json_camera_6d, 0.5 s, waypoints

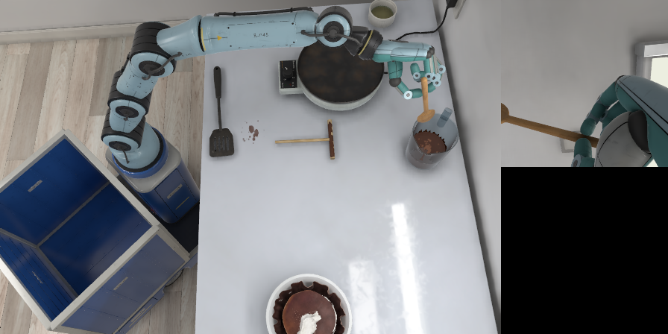R 396 -162 1075, 46 85 24, 88 -41 -24, 0, tips 21 42 129, 22 67 130, 8 54 75, -12 51 67, -26 50 61. Camera 2212, -9 -39 -92
{"arm": {"position": [0.396, -0.162, 1.075], "rotation": [0.108, -0.325, 0.940, 0.881, -0.407, -0.242], "gripper": 0.000, "thumb": [0.021, 0.042, 0.129], "index": [0.022, 0.067, 0.130], "middle": [0.008, 0.054, 0.075], "ring": [-0.012, 0.051, 0.067], "little": [-0.026, 0.050, 0.061]}}

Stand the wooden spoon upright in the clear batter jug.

{"arm": {"position": [0.438, -0.192, 1.075], "rotation": [0.018, -0.056, 0.998, 0.850, -0.524, -0.045], "gripper": 0.000, "thumb": [0.022, 0.053, 0.123], "index": [0.024, 0.057, 0.125], "middle": [0.008, 0.053, 0.074], "ring": [-0.012, 0.052, 0.067], "little": [-0.026, 0.049, 0.061]}}
